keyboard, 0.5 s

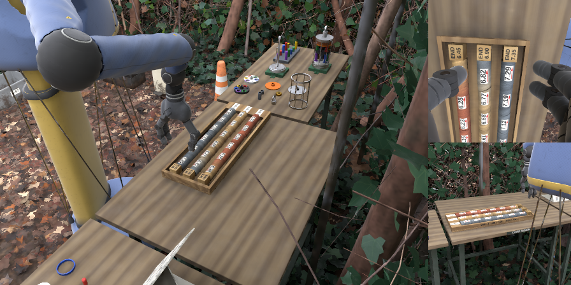R -155 783 1031, -3 100 -2, -86 -1 50, 85, tips 0 -55 177, 15 53 178, -15 53 178. Base. Camera 953, -2 61 79, 100 4 0

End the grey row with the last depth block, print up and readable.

> d25 r67 s15 i1 q1 l2 z5
